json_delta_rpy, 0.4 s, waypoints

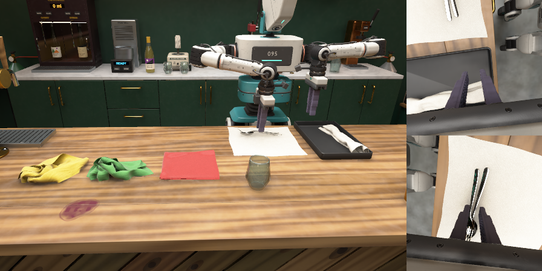R 428 -98 959, -13 -2 -99, 99 6 -13, 22. L 384 139 1017, 0 0 -100, -100 0 0, 28. Base. Camera 1650 -411 1463, -91 4 -40, 4 100 1

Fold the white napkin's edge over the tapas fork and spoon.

{"right": {"position": {"x": -1.9, "y": -3.3, "z": 23.7}, "rotation": {"roll": 0.3, "pitch": -1.1, "yaw": 0.0}}, "left": {"position": {"x": -3.5, "y": -22.0, "z": -2.5}, "rotation": {"roll": 0.2, "pitch": -0.2, "yaw": -0.1}}}
